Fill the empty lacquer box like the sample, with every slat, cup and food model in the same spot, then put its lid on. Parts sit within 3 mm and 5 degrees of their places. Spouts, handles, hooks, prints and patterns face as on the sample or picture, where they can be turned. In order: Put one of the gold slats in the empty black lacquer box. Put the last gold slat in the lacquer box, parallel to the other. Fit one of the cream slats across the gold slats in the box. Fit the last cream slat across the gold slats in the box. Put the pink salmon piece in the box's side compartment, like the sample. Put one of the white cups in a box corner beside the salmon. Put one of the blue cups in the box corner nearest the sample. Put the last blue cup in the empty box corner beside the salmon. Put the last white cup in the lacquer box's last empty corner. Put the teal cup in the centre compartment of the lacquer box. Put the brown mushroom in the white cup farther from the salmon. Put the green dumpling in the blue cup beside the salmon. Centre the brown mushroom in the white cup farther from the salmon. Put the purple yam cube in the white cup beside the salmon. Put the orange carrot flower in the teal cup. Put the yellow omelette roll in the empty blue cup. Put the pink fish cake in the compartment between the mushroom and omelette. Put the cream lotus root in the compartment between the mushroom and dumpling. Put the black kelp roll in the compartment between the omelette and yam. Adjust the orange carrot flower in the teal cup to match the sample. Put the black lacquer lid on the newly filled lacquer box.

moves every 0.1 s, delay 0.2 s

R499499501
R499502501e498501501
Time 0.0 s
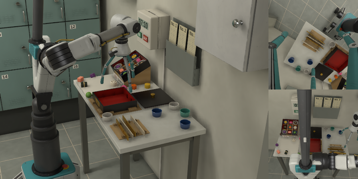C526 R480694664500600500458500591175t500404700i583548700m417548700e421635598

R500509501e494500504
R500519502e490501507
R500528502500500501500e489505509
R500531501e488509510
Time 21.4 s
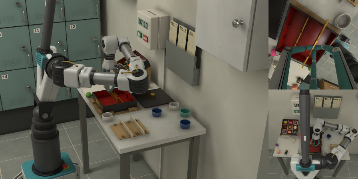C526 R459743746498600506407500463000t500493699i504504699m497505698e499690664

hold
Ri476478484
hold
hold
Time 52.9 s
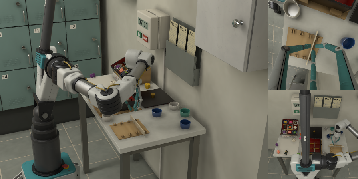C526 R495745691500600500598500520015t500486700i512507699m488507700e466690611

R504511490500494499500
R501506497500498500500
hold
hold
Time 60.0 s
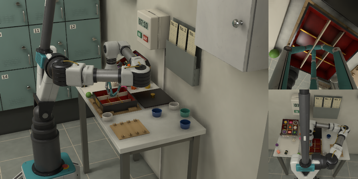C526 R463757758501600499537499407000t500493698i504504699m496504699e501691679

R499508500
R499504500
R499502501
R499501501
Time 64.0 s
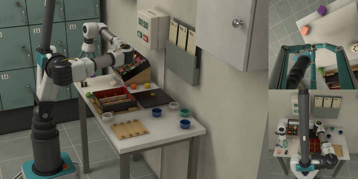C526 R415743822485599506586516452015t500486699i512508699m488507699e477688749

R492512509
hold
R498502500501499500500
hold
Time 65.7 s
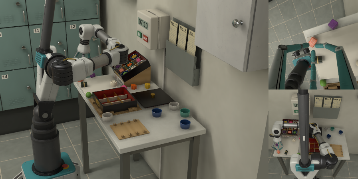C526 R410748830484598508589518457021t500476699i512507699m489507699e474690753

hold
hold
hold
hold
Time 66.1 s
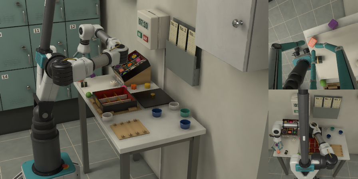C526 R410748830484598508589518457030t500462699i512507699m489507699e474690753

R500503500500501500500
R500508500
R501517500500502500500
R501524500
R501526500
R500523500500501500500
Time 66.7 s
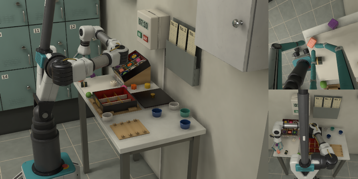C526 R410751830484598508588518456030t500462699i512507699m489507699e474691753

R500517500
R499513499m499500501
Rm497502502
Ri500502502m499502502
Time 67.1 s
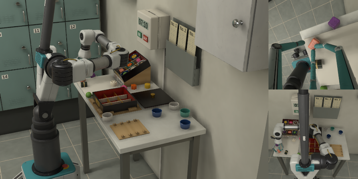C526 R410757830484598509587518455027t500462699i510504697m491504697e474695752

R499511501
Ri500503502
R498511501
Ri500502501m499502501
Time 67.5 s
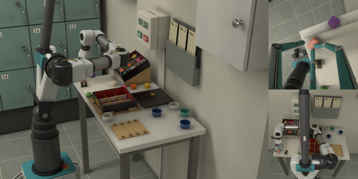C526 R411757830484598509587518455026t500462699i511503697m491503697e474695752

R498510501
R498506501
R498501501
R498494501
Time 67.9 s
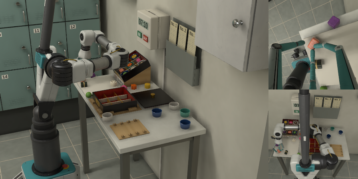C526 R411757829484598509587518455025t500462699i509502695m491503695e474695752

R499485501
R503474501500501500500i502501501
R507466501500502500500i501501500
R508473500
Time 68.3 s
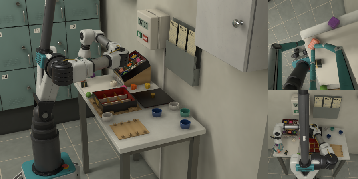C526 R411754830484598508587518455027t500462699i510504698m490505698e474693752

R507486500500502500500
hold
hold
R500500500
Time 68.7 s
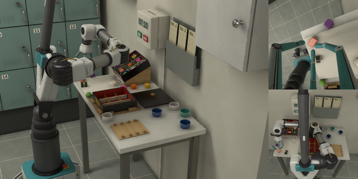C526 R413748830484598509587518453028t500462699i511505697m490505698e475690752

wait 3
R499503500
R499508500
R499518500
R499525500
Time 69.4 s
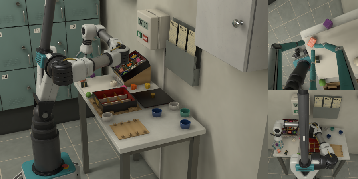C526 R414749830484598509586518453028t500462699i511505697m490505698e475690751

R499526500
R500523500
R499517500
R499513500
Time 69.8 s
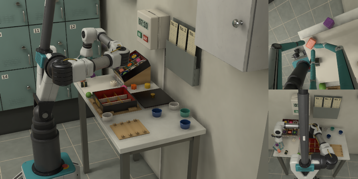C526 R414756830484598509586518453028t500462699i511505697m490505698e475694751

hold
hold
hold
hold
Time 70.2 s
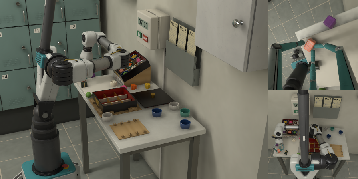C526 R413760830484598509586518453028t500462699i511505697m490505698e475696751

Rt500505500i497499501m503499501
hold
Rt500505500i497499501m503499501
Rt500505500i497499501m502499501
Ri497499501m503498501
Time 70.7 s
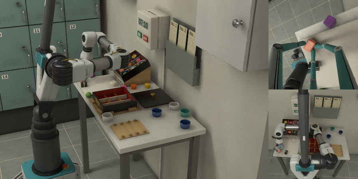C526 R414760830484598509586518453023t500466700i509505699m492505699e475696751

Rm502498501
Ri498498500m501497500
Ri498497500m500496499
Ri499496499m498497499
Ri501496499m496498499
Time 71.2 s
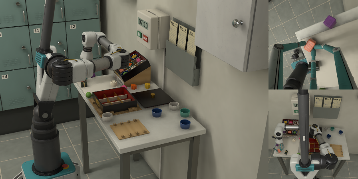C526 R414760830484598509586518453020t500466700i507505700m493505701e475696751

hold
hold
hold
R499494500i501500499m504500500
R500488499i502500499m505501500
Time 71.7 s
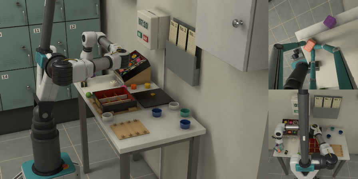C526 R414760830484598509586518453022t500466700i507504700m490504699e475696751

R503478491500499500500i502500499m505501500
R508471481500497500500i501498500m503498500
R516471465500493499500i499497500m501495499
R523475452500487499500i498496501m499494499
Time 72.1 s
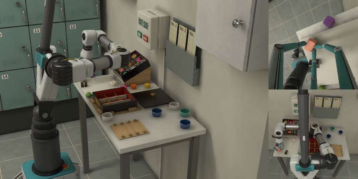C526 R414756829484598509587518453022t500468700i509506699m495507700e476695750

R528482442499483499500
R530488437499480499500
R530491436499479499500
R530493436499478499500
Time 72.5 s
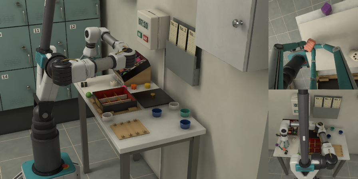C526 R421749814484598507592517466021t500466700i508504701m493505700e484691740

R530494436499478500500
R530494436499478500500
R530494436498478500500
R530494436498478500500
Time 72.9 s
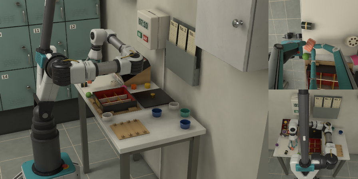C526 R431747793484599503598517489021t500466700i508504701m493505700e494692723

R530494437498479500500
R530495437499479500500
R530496437499479500500e507496430
R529498437499479501500e503490427
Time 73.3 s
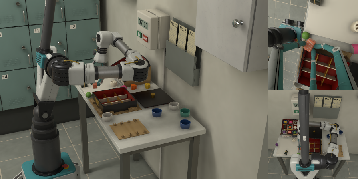C526 R443745770483599498597517515021t500466700i508504701m493505700e500694698

R527502442499483501500e499492429
R523508449499487501500
R515514465
R508516481499496500500
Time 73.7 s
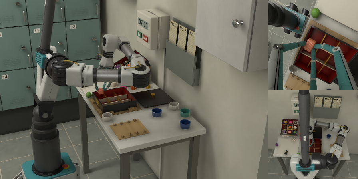C526 R451745752483598495593517532021t500466700i508504701m493505700e501692681

R502512493
hold
hold
hold
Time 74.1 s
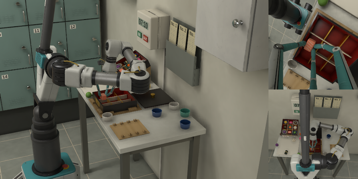C526 R454750745483598494591518537021t500466700i508504701m493505700e500695670

hold
hold
R499499501
R499499502
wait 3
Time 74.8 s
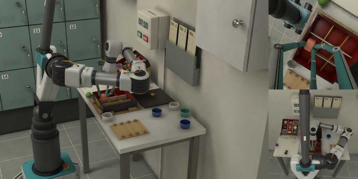C526 R454750746483598493591518537021t500466700i508504701m493505700e500695670

R499503500501502499500
R499508500502504498500
R499515499503505498500
R499520499503504498500
R499521499502503498500
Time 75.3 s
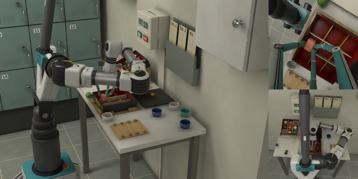C526 R454752746484599495592517535021t500466700i508504701m493505700e499696669

R499518500
R499513500
R499508501
R499504501
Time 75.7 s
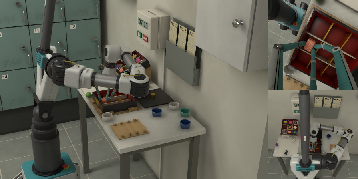C526 R455758745486599498594514532021t500466700i508504701m493505700e499699667

hold
hold
Rt500497499i503502500m496502500
Ri504502500m497502499
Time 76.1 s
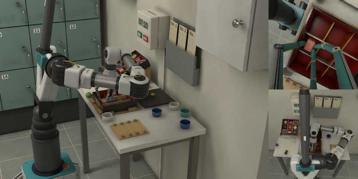C526 R455760746486599498594514532021t500466700i508504701m493504700e499700666

Ri504502500
Ri501501500m497502500
Rm499501501
Rt500500501i499501501
Ri497500501
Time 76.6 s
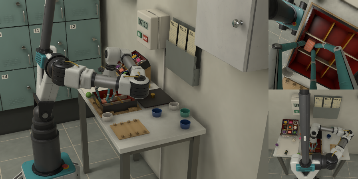C526 R455760746486599498594514532028t500464699i511505700m489507700e499700666

Rt500500501i496500500
hold
Ri499500500
Ri502500500
Rt500500499
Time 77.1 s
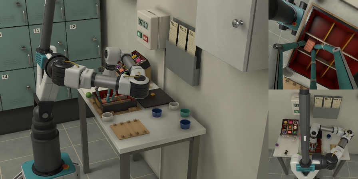C526 R455760746486599498594514532025t500464700i507505701m489507700e499700667

hold
Rt500499499
hold
R499498500t500500501
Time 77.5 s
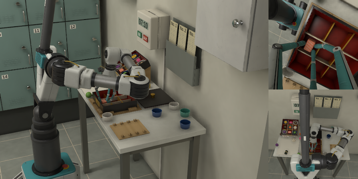C526 R455760746486599498594514532026t500464699i509505701m489507700e499700667

R498494500
R499489499
R499482497i501500500
R501477490500501499500
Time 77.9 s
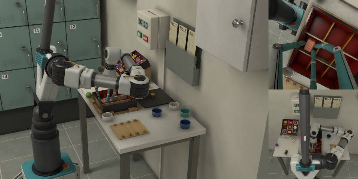C526 R455759745486599498594514532027t500464700i509505701m489507700e499700666

R505473476500503497500i501501499e495482469
R508473461500505496500i501501499m499500500
R512475448501507494500
R513480441500507493500
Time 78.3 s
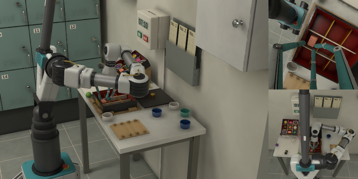C526 R456752741487599498594512531027t500464700i510506700m489507700e498696664

R514486437500508492500
R513491437500507493500
R512497442500507494500
R509503452500505495500
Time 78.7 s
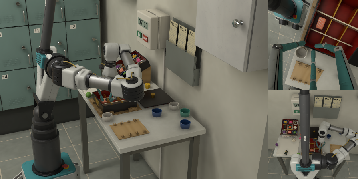C526 R462746720496600500597504522028t500464700i511506700m488507700e488691636

R506509469
R503511484499502498500
R501508495
hold
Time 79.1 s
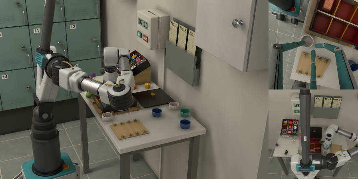C526 R464748708500600501598500518028t500464700i511506700m488507700e478691622

hold
hold
Rt500509500i504503500m496502500
Rt500514500
Rt500514500
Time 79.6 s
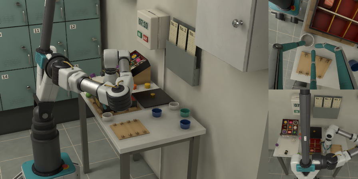C526 R465750707500600500599500517028t500464700i511506700m488507700e476692621

Rt500509500
hold
hold
hold
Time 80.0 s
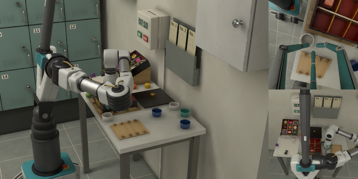C526 R465750707500600500599500517023t500481700i515509700m485509700e476692621

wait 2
R499503500
R499508500
R499517500
R499523500e493504493
R499525500
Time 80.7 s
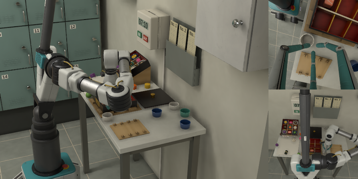C526 R465751707500600500599500517022t500482700i515509700m485509700e476692620

R499522500
R499517500
R499511501
R499506501
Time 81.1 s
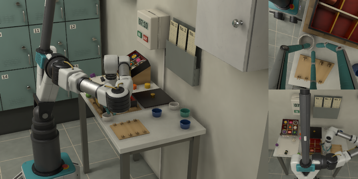C526 R465759707500600500599500517022t500482700i515509700m485509700e475694619

hold
hold
hold
Rt500504499i497498499m504498499
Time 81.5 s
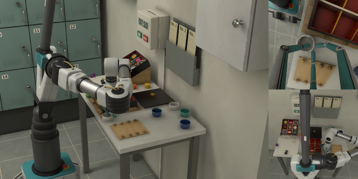C526 R465761707500600500599500517022t500482700i515509700m485509700e475695619

Rt500507499i495497499m506497499
Ri495497500
Rt500504500i496498500m504497500
Rt500504500i496498500m503498500
Rt500504500i496497500m504498500
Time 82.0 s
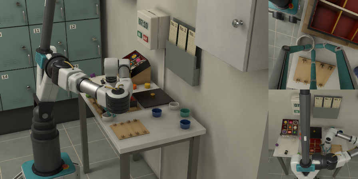C526 R465761707500600500599500517011t500489699i511506699m490506699e475695619

Rt500504500i496497500m504498500
Rt500499500i500499500m504498500
Rt500503499i496497498m503497498
Rt500512495i486491493m512492493
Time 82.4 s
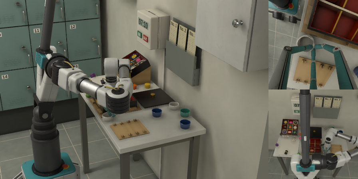C526 R465761707500600500599500517003t500492700i507504700m493504700e475695619

Rt500520492i477487489m521487489
Rt500522491i475485487m524485488
Rt500521491i478484488m519485489
R499494500t500518492i482486490m514487492
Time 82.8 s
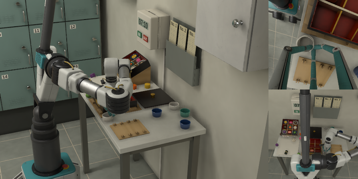C526 R465761707500600500599500517000t500493699i503504698m498504697e475695619

R498487500t500514495i487488493m510489495
R498473502500501500500m510488495
R498460504500503500500t500515494
R496447510500507500500i487488493
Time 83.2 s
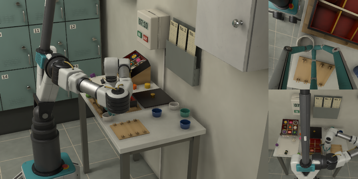C526 R465760707500600500599500517000t500493698i503503698m499504697e475694619

R494439518500512500500t500518493i484486492m512486493e521481525
R490441531500515500500t500520491i482485489m514485491e531476542
R486447543499517500500t500522490i480483488m516483490e539474557
R483462554499518500500e540474572
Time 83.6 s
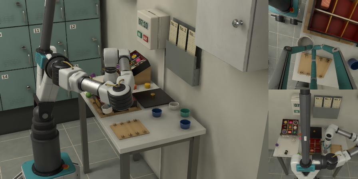C526 R464743710501600501600499508000t500493699i503503698m498503698e482688627

R481476562499519500500t500521491m516483490
R479488567500519500500i480483488
R479496569500519500500
R478504569501518500500i481483488m515482490e517489578
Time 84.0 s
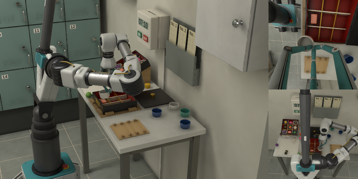C526 R460732727500600499599500489000t500493699i503502698m499503698e495680653

R479512566501518500500e511494572
R482524555501515499500t500516494i489487493m506487495e507502558
R487533542501512499500t500518493i487486492m509485494e504512542
R491534525501508500500t500520491i484484490m511484492e502515523
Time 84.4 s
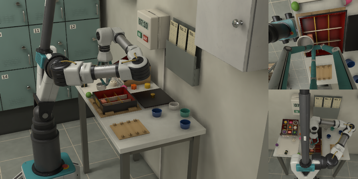C526 R454733746500600499596500471000t500492699i503502698m499502697e499677673

R495528512t500523490i482483489m514482491e502516507
hold
R499507501t500517494i490488494m505487496
hold
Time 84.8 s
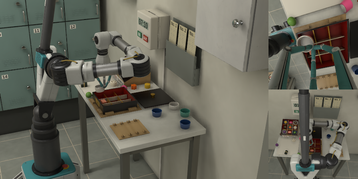C526 R451743757500600499592499461000t500492699i503502698m498502697e501680685

Rm504487496
Rt500519492i491488494
hold
R499500501
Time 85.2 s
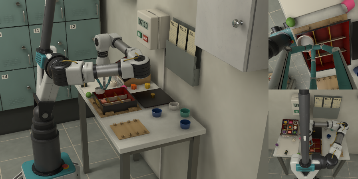C526 R451745757500600500592500460000t500492699i503502698m498502698e501681685

R500503500501500501500
R501508500502500503500
R501516499
R500523500t500518493i492487494
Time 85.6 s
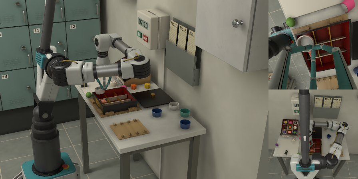C526 R451746757500600500592500460000t500492699i503502698m498502698e501683683

R499527500501500501500
R499526501
R499520500
R499513500
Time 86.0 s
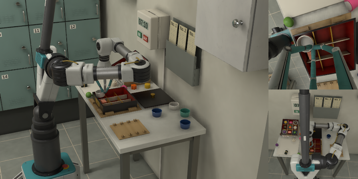C526 R452752757497600502592503460000t500492699i503501698m498502698e501687682

R498507500
hold
R499500501
hold
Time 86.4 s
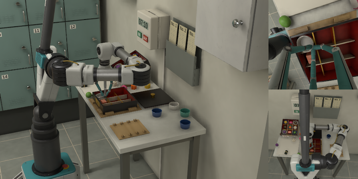C526 R452757757497600502592504460000t500492699i503501698m498502698e501690681

hold
Rt500510496i496493497m502494498
Rt500501500i500500501m500500501
Rt500499500i501500500m499500500
Rt500499500i501500500m498500500
